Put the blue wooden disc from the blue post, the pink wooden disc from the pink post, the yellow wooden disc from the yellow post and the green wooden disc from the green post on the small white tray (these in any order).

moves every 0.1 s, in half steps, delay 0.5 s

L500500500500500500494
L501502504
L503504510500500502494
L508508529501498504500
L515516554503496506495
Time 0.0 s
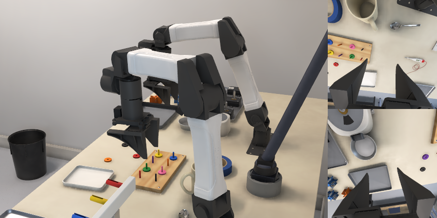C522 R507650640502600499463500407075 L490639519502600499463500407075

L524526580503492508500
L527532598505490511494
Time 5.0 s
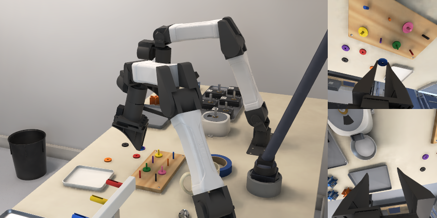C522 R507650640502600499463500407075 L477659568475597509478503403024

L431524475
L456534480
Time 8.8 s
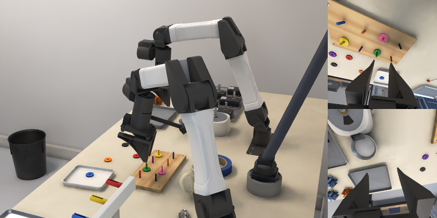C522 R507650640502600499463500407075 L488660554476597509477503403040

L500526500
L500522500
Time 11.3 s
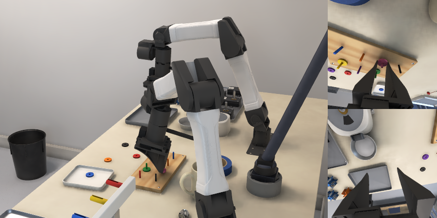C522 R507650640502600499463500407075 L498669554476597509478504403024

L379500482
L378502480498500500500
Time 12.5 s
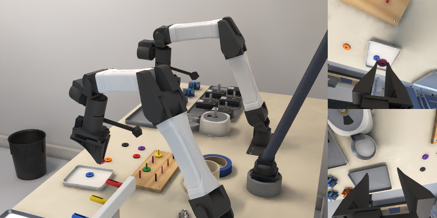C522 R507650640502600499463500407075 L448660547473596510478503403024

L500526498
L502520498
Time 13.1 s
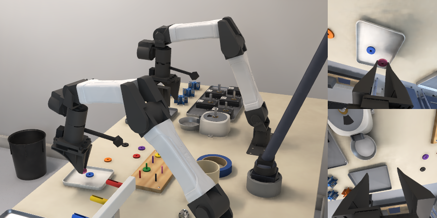C522 R507650640502600499463500407075 L436667545473596509478503403024

L500526500
L498532498
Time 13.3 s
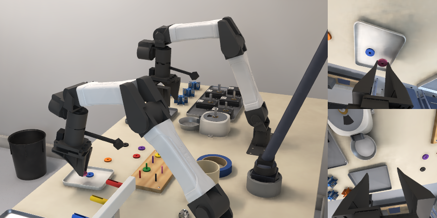C522 R507650640502600499463500407075 L437669546474596509478503403024

L500532500
L500528500
L498522498500500500510
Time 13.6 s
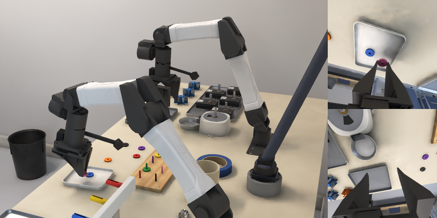C522 R507650640502600499463500407075 L437669545474596509478503403024

L502516500500500500508
L501510496500500498500
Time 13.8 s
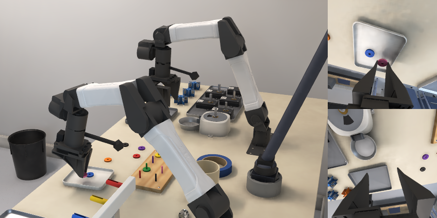C522 R507650640502600499463500407075 L437671545474596509478503403024

hold
hold
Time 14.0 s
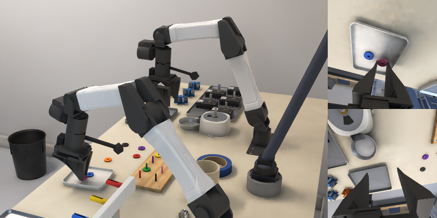C522 R507650640502600499463500407075 L437673546474596509478503403024

hold
L502494498
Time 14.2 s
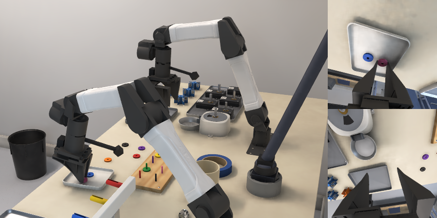C522 R507650640502600499463500407075 L437675546473596509478503403033

L506474501
L515448508
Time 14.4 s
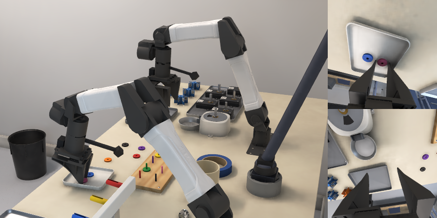C522 R507650640502600499463500407075 L436675545473596509478503403032

L528428520
L553424539
L577434555502500500504
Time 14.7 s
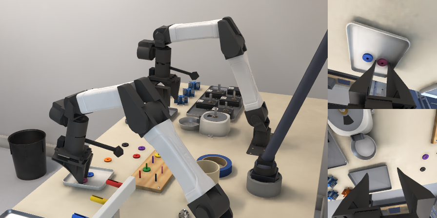C522 R507650640502600499463500407075 L436675546473596509478503403032

L594456565
L602476570
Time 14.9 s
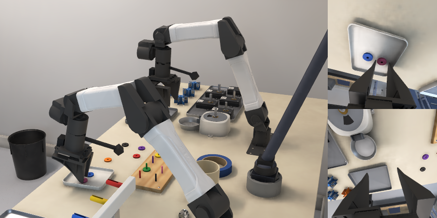C522 R507650640502600499463500407075 L437672546474596509478503403032

L606490571
L606496567500500500504
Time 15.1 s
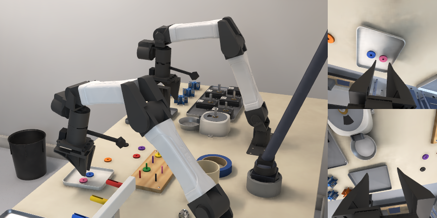C522 R507650640502600499463500407075 L440666547475596508478503403032

L606498565
L604496564
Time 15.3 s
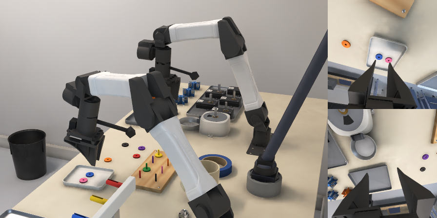C522 R507650640502600499463500407075 L449661553475597509478503403036

L603496562500500498500
L595498559
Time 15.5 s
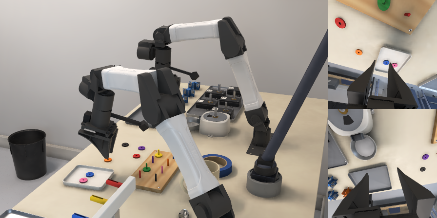C522 R507650640502600499463500407075 L459660560475596509478504403036

L578508551
L561518539
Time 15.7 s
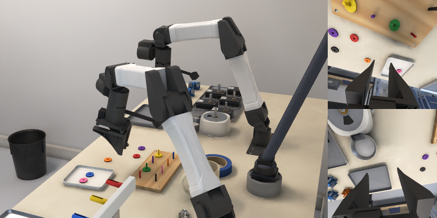C522 R507650640502600499463500407075 L469660567475596509478504403040

L543528526
L526532516
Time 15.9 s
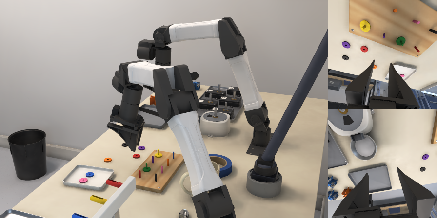C522 R507650640502600499463500407075 L479659572476597509478504403040

L511532508
L504534503
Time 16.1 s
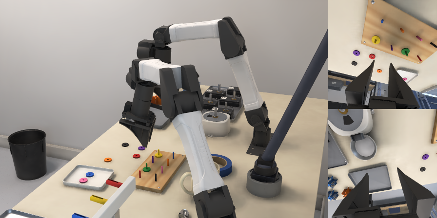C522 R507650640502600499463500407075 L487659578476597510478505403040

L500534498
L498530498
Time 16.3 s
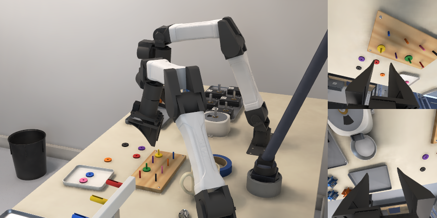C522 R507650640502600499463500407075 L493661581476597510478505403040

L502520500
hold
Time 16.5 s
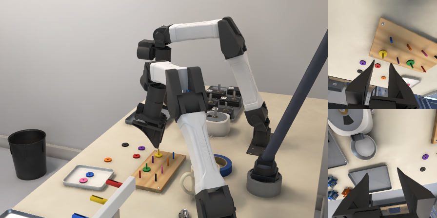C522 R507650640502600499463500407075 L495663582476597510477505403040

L498506500
hold
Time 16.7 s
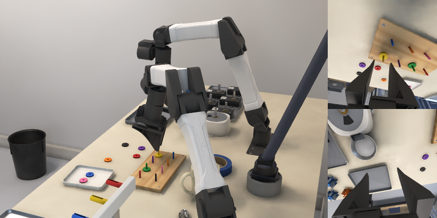C522 R507650640502600499463500407075 L495666583476597510477505403040

L498508498
L498518498
